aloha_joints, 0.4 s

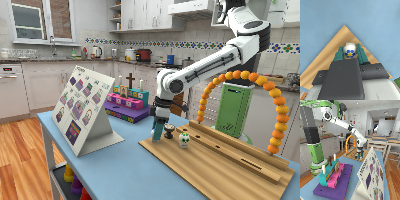R joints -41 69 113 70 -77 -54 4, 846 -14 44, 11 -9 -99, -65 -76 0, 41. Torso joints 566. Base. Camera 1300 370 375, -69 -65 -30, -70 71 6
[-0.719, 1.203, 1.980, 1.220, -1.338, -0.941, 0.070, 0.43, 0.566, 0.000, 0.000, 0.000]

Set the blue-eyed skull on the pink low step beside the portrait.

[-0.718, 1.202, 1.980, 1.220, -1.337, -0.940, 0.070, 0.32, 0.566, 0.000, 0.000, 0.000]
